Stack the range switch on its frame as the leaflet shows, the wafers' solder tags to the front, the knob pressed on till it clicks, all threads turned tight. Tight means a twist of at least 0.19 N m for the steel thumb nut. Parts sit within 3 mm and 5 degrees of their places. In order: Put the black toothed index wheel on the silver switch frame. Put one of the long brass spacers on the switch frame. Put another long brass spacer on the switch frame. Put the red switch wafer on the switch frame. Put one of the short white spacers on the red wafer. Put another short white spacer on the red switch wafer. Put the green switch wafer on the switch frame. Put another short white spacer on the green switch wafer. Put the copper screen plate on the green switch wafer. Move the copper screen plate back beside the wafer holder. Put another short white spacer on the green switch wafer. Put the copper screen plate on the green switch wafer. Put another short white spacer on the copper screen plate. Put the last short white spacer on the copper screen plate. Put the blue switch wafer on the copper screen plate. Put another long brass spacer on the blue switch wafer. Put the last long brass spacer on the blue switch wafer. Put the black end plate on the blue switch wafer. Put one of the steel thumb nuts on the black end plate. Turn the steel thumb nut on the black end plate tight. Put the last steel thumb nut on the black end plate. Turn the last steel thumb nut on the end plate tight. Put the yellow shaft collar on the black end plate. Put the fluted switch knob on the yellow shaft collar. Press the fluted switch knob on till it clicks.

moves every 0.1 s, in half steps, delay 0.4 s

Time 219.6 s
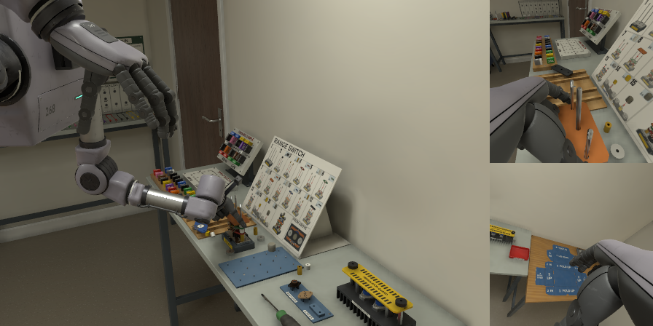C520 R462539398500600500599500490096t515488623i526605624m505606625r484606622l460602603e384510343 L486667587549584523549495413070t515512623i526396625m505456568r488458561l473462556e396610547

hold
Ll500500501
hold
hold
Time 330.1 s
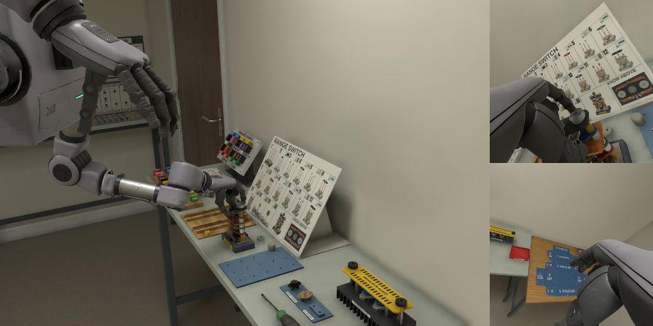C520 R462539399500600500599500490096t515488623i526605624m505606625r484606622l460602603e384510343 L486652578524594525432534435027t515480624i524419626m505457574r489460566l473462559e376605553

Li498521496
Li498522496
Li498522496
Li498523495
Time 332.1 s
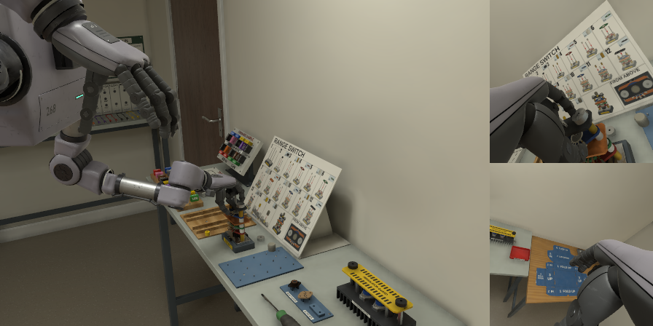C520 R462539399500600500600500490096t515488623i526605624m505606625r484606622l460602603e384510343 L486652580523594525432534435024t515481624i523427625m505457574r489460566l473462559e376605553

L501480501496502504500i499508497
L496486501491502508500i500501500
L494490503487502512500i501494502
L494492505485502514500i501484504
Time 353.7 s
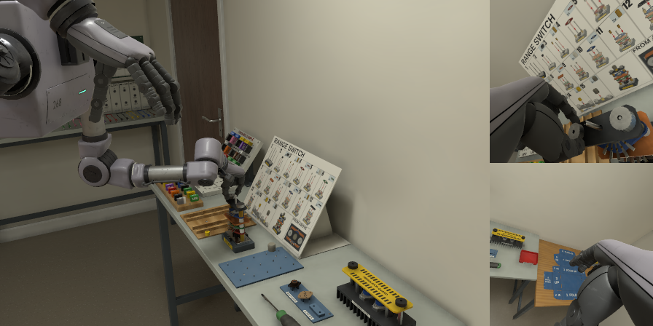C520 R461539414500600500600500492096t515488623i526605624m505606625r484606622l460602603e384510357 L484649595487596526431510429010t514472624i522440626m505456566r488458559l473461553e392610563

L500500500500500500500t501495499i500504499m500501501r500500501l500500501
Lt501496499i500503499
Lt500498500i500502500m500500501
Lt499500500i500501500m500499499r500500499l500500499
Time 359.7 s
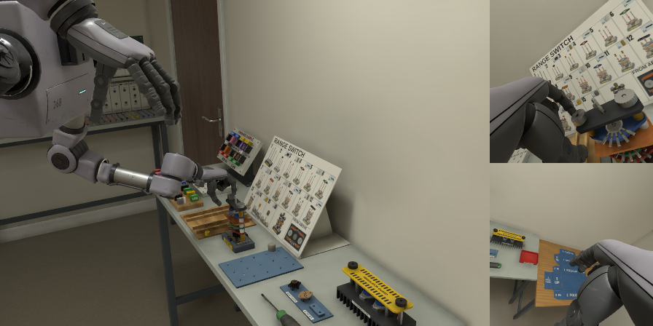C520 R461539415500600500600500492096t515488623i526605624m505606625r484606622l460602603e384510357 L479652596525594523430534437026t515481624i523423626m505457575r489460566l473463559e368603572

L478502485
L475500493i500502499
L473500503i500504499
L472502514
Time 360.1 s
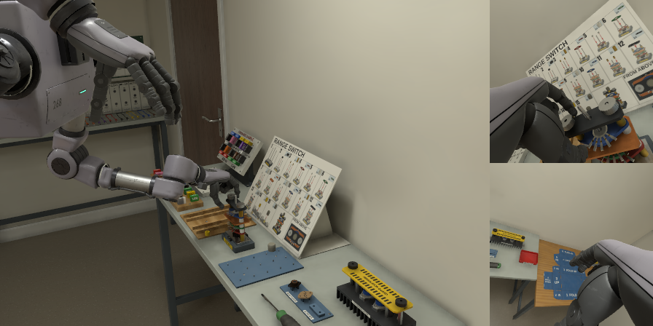C520 R461539414500600500600500492096t515488623i526605624m505606625r484606622l460602603e384510357 L481652590526594523430534437027t515482624i523423626m505457575r489460566l473463559e371605565

L474502528i499504500
L481504539i500501500
L503500533i500497501
L516500526i500494501
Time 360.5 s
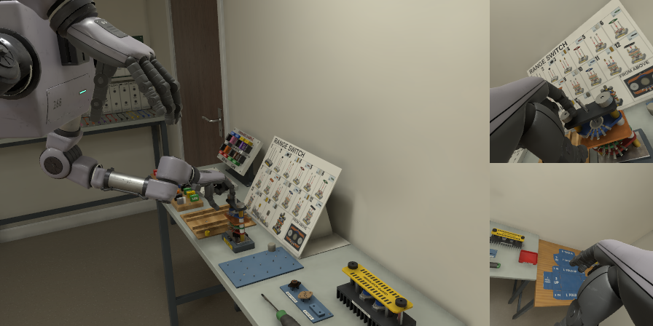C520 R461539414500600500600500492096t515488623i526605624m505606625r484606622l460602603e384510357 L478652588526594522430534438027t515482624i523423626m505457575r489460566l473463559e366604563

L523500520i501490502
L532502512i501487502
L537500496i501486502
L536498484i501488501
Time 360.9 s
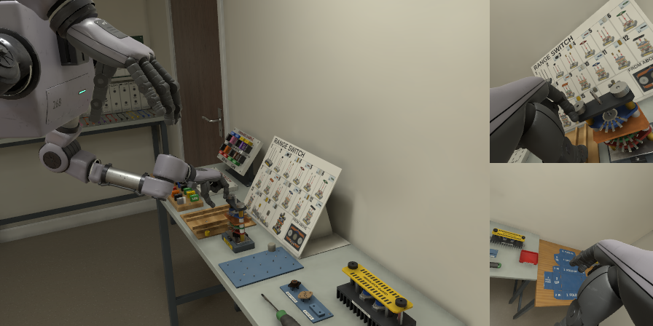C520 R461539415500600500600500492096t515488623i526605624m505606625r484606622l460602603e384510357 L474652594526594523430534438021t515482624i522435624m505457575r489460566l473463559e364601570

L521500476
L507500478i500502500
L497500476i499505499
L487500477i499506499
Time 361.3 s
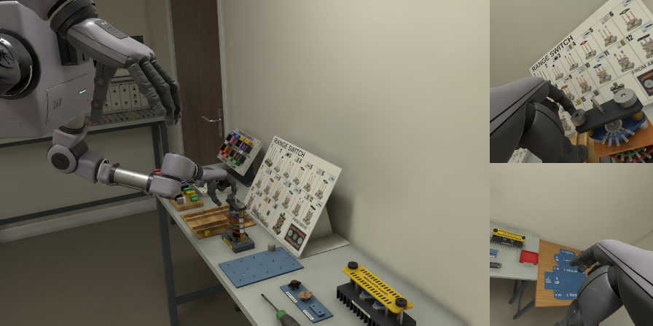C520 R461539415500600500600500492096t515488623i526605624m505606625r484606622l460602603e384510357 L479652596526594523430534437026t515481624i523423626m505457575r489460566l473463559e368603572

L478500485
L474500492
L471502504i500503500
L472502514
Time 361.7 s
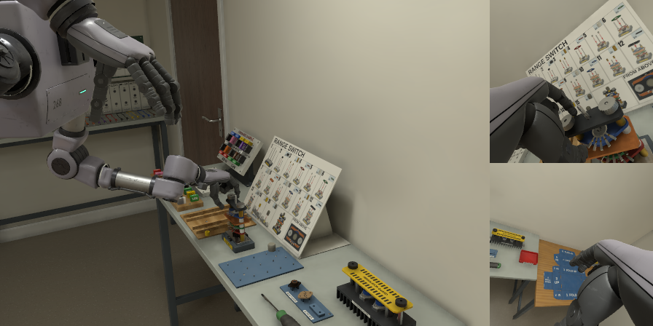C520 R461539414500600500600500492096t515488623i526605624m505606625r484606622l460602603e384510357 L481652590526594523430534437027t515482624i523423626m505457575r489460566l473463559e371605565

L474502528
L484502536
L505500533
L516500526i500494501
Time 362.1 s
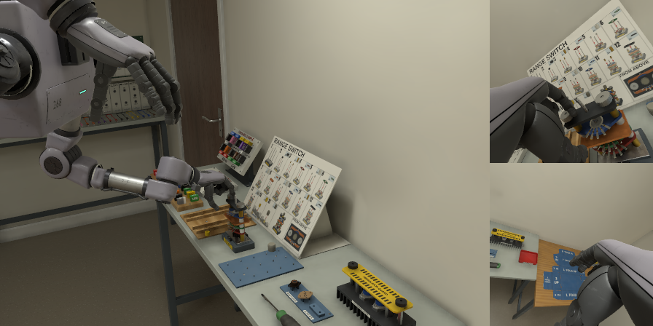C520 R461539414500600500600500492096t515488623i526605624m505606625r484606622l460602603e384510357 L477652588526594522430535438027t515482624i523424625m505457575r489460566l473463559e366604563

L524500521i501490502
L532500512i501487502
L527500503i501486502
Li501489501
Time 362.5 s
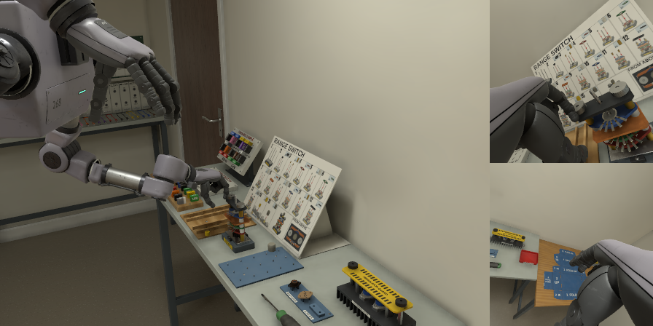C520 R461539415500600500600500492096t515488623i526605624m505606625r484606622l460602603e384510357 L474652594526594523430534438021t515482624i522434624m505457575r489460566l473463559e364601570

hold
Li500503500
L503500500i499506499
L512500495
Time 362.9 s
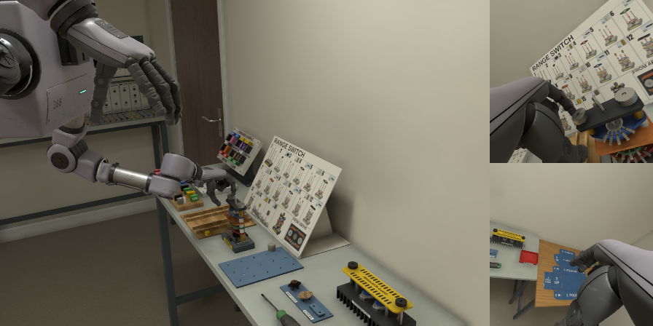C520 R461539414500600500600500492096t515488623i526605624m505606625r484606622l460602603e384510357 L479652596526594523430534437027t515481624i523422626m505457575r489460566l473463559e368603572

L518500490
L515500489i500502500
hold
hold
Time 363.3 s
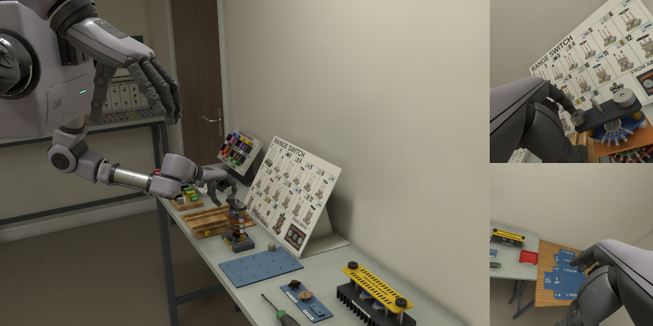C520 R461539414500600500600500492096t515488623i526605624m505606625r484606622l460602603e384510357 L479652596526594523430534438027t515482624i523423626m505457575r489460566l473463559e368603572

hold
L501500489
L501500480
L496500474
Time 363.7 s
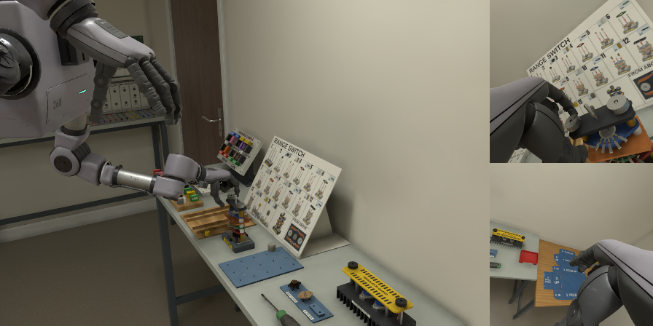C520 R461539414500600500600500492096t515488623i526605624m505606625r484606622l460602603e384510357 L481652594526594523430534437026t515482624i523425626m505457575r489460566l473463559e371604569

L487500477
L477500483
L472500493i500503500
L471500504i500504499
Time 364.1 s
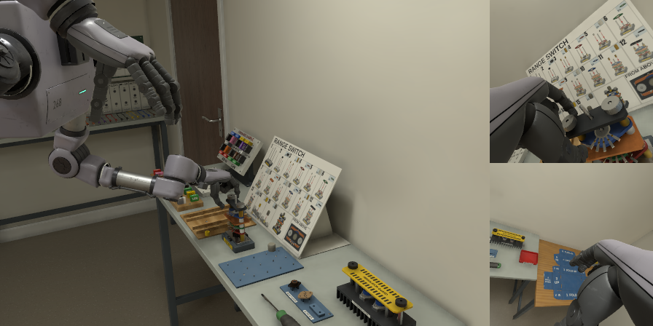C520 R461539414500600500600500492096t515488623i526605624m505606625r484606622l460602603e384510357 L481652592526594523430534437026t515482624i523424626m505457575r489460566l473463559e371605567

L472502517
L473502530i500504499
L483502537
L506498530i500496501
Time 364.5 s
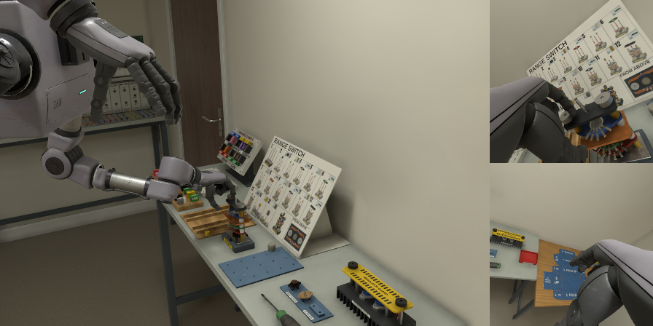C520 R461539414500600500600500492096t515488623i526605624m505606625r484606622l460602603e384510357 L478652588526594522430534438027t515482624i523423626m505457575r489460566l473463559e367604563

L516500526i500494501
L526500520i501491502
L533500510i501489502
L534498496i501488502
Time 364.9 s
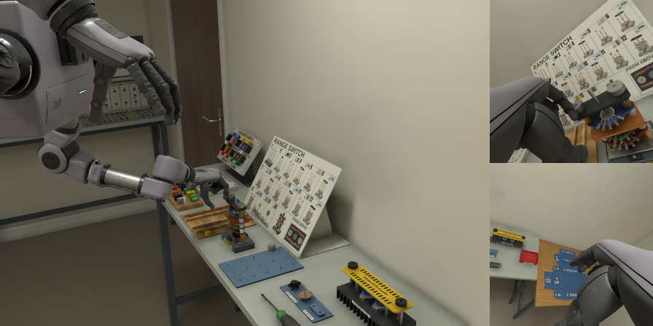C520 R461539415500600500600500492096t515488623i526605624m505606625r484606622l460602603e384510357 L474653593526594523430534438022t515482624i522432624m505457575r489460566l473463559e364602568

L530498486i501492501
L516500488i500498500
L506500497i500503500
Li500505499
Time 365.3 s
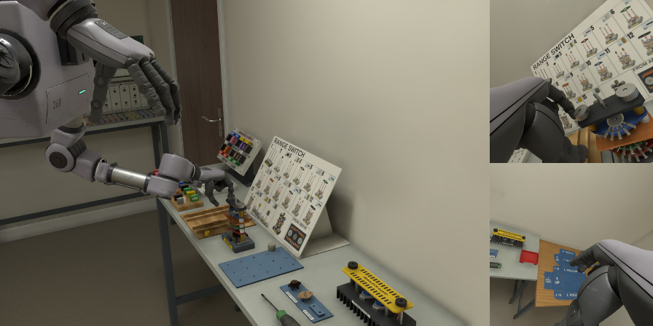C520 R461539415500600500600500492096t515488623i526605624m505606625r484606622l460602603e384510357 L478653597525594523430534437026t515481624i523425626m505457575r489460566l473463559e367602572

hold
L501500499
L502500490
L503500479
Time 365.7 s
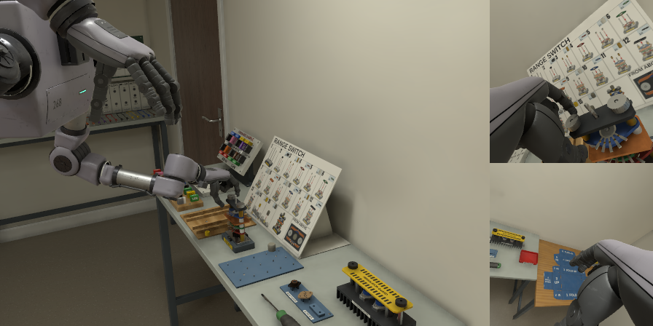C520 R461539414500600500600500492096t515488623i526605624m505606625r484606622l460602603e384510357 L481652595526594523430534437027t515482624i523423626m505457575r489460566l473463559e371604570

L496500474
L490500477
L480502483i500502500
L475500490i500503500
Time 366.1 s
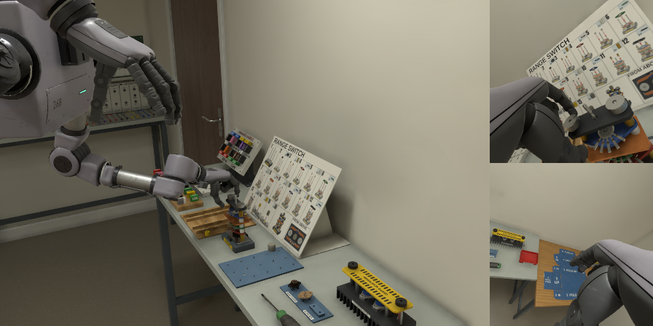C520 R461539415500600500600500492096t515488623i526605624m505606625r484606622l460602603e384510357 L481652593526594523430534437026t515482624i523425626m505457575r489460566l473463559e371605569

L472500501
L473502511
L473502524i500504500
L480502534
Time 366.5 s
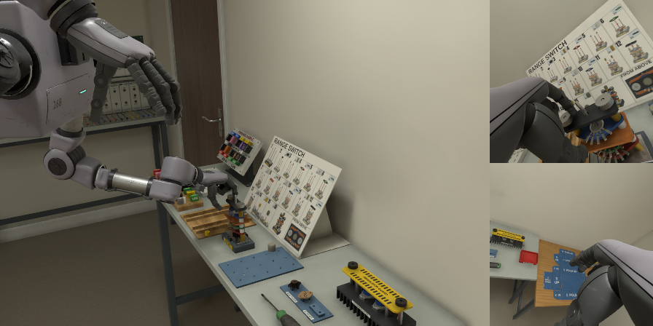C520 R461539414500600500600500492096t515488623i526605624m505606625r484606622l460602603e384510357 L479653589526594523430534438027t515482624i523423626m505457575r489460566l473463559e369605563

L498500531
L508498527i500495501
L504492523i501492501
L499484517i501490501
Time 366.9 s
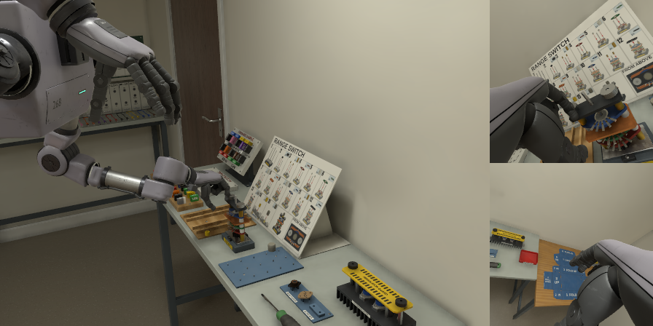C520 R461539414500600500600500492096t515488623i526605624m505606625r484606622l460602603e384510357 L474653591526594523429534438023t515482624i522431625m505457575r489460566l473463559e364602565

L499480511497500503500i501490501
L501482507495500507500i500497500
L508484506489500512500i500501500
L512490505484498518500
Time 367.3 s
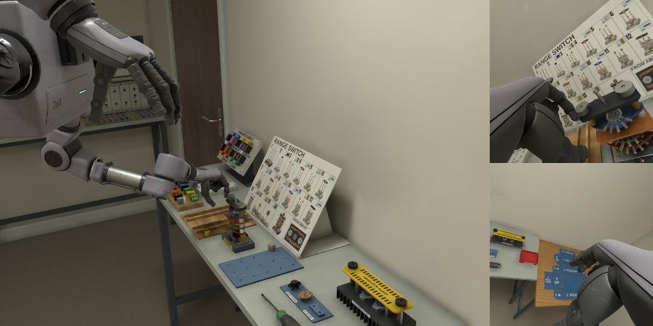C520 R461539415500600500600500492096t515488623i526605624m505606625r484606622l460602603e384510357 L474652596526594523430534438024t515481624i523429626m505457575r489460566l473463559e364601572

L515492508480500523500
L515492508479500524500
L512494508483500520500
L510500505486500515500
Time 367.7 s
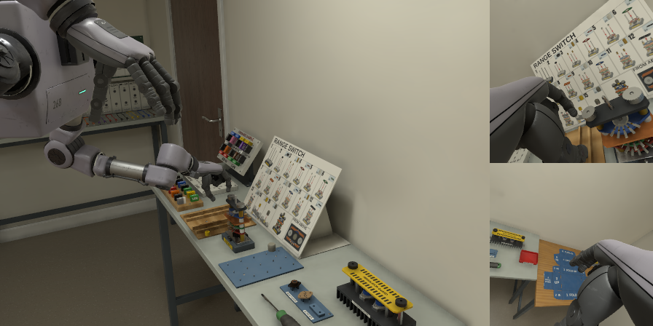C520 R461539414500600500600500492096t515488623i526605624m505606625r484606622l460602603e384510357 L474648597520597517428526436026t515482624i523424626m505457575r489460566l473463559e365600576

L504514502492500510500
L501524501
L499520499
hold
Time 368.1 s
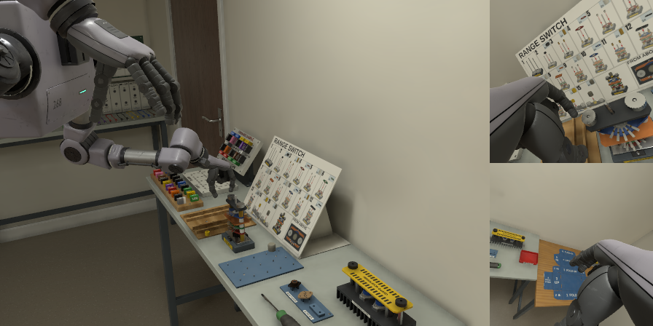C520 R461539414500600500600500492096t515488623i526605624m505606625r484606622l460602603e384510357 L477647598504600504425506434026t515482624i523425626m505457575r489460566l473463559e373601584

hold
hold
hold
hold
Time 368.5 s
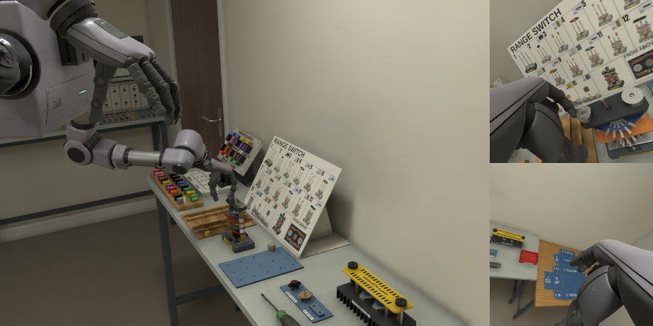C520 R461539414500600500600500492096t515488623i526605624m505606625r484606622l460602603e384510357 L477651598502600502425502433026t515482624i523425626m505457575r489460566l473463559e376601585

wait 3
L500500494
L502498487
L502498485
L502500485
L505500488i500503499
L508500488
Li499508499
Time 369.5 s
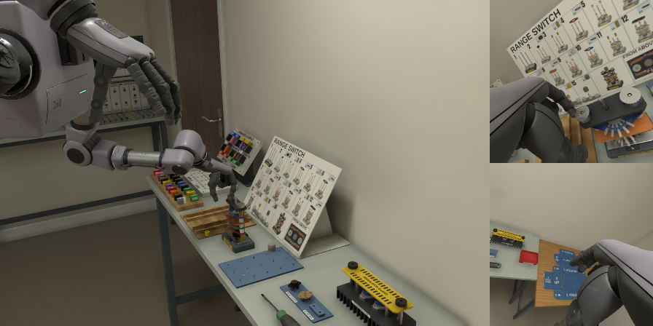C520 R461539414500600500600500492096t515488623i526605624m505606625r484606622l460602603e384510357 L477651597502600502425502433026t515482624i523425626m505457575r489460566l473463559e376602583

Li499509499
Li499511499
Li499512499
Li499513499
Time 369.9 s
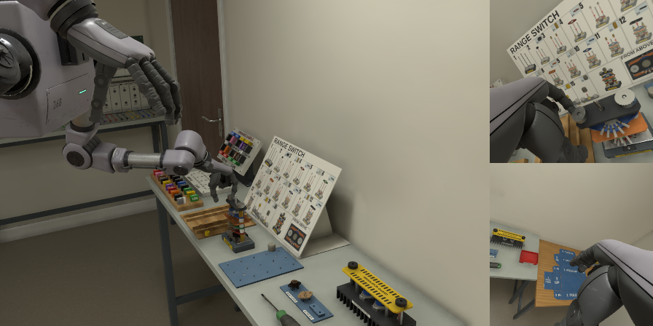C520 R461539415500600500600500492096t515488623i526605624m505606625r484606622l460602603e384510357 L477650596501600502426502433028t515482624i523420626m505457575r489460566l473463559e376604580

Li499514499
Li499515498
Li498516498
L502502490i498516497
L504502486i498517497
L504502483i498518497
hold
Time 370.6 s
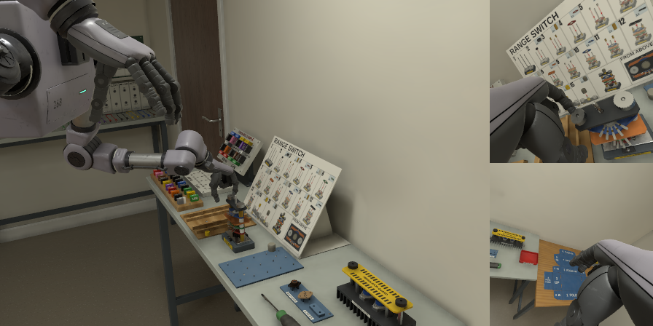C520 R461539415500600500600500492096t515488623i526605624m505606625r484606622l460602603e384510357 L478650595501600502426503433028t515482624i523420626m505457575r489460566l473463559e377604579

Li498520496
hold
Li498521496
L495502491i498522495
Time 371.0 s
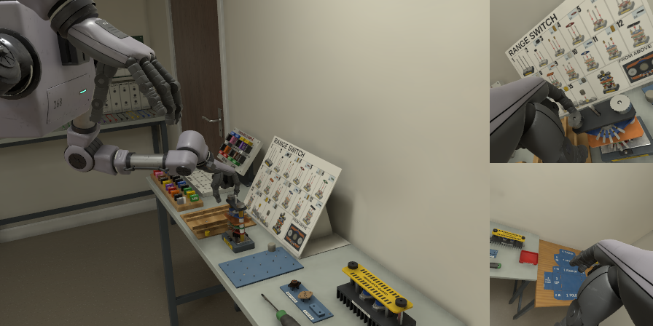C520 R461539415500600500600500492096t515488623i526605624m505606625r484606622l460602603e384510357 L480650594502600502426503433028t515482624i523421626m505457575r489460566l473463559e378605578

L496502487i498523495
L497502484
Li498523495
Li498522495
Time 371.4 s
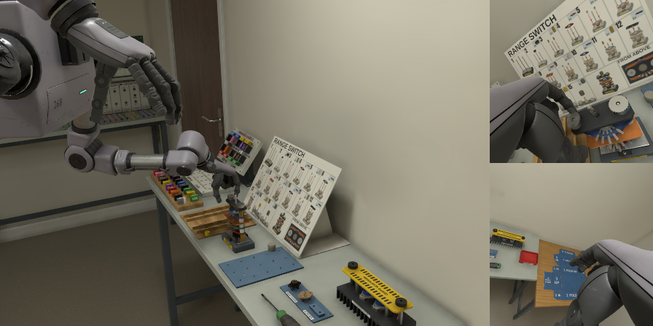C520 R461539415500600500600500492096t515488623i526605624m505606625r484606622l460602603e384510357 L480650594502600502426503433028t515482624i523421626m505457575r489460566l473463559e378605577

hold
hold
L487504506i499511496
Li500504498
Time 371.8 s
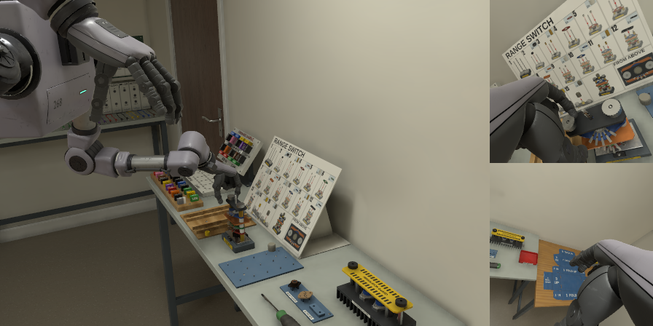C520 R461539414500600500600500492096t515488623i526605624m505606625r484606622l460602603e384510357 L481650591502600501425503434025t515482624i523428625m505457575r489460566l473463559e379606575

Li500502499
L491502505i500499500
L499502499i500497501
L506502495i500495502
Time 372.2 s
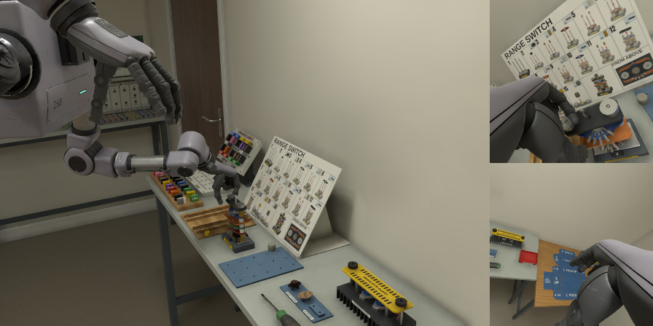C520 R461539414500600500600500492096t515488623i526605624m505606625r484606622l460602603e384510357 L481650590503600501425503434019t515482624i522438623m505457575r489460566l473463559e379606575

L513502491i501493502
L515492492i501491502
L509480495i501493501
L502476514
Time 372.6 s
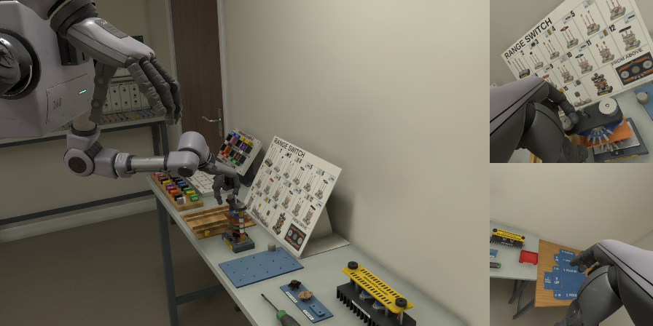C520 R461539415500600500600500492096t515488623i526605624m505606625r484606622l460602603e384510357 L481650590502600502425502434020t515481624i522437623m505457575r489460566l473463559e379606573

L501484543i500497500
L486494556
L463500549i500499500
L459512526
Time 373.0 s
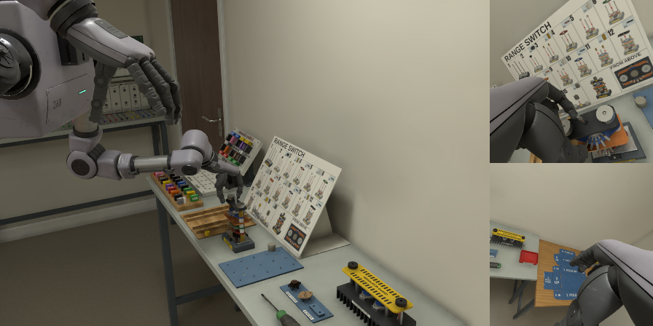C520 R461539414500600500600500492096t515488623i526605624m505606625r484606622l460602603e384510357 L483648589502600502425502433024t515481624i523427625m505457575r489460566l473463559e382607571

L477524507
L496524496
hold
L500502500
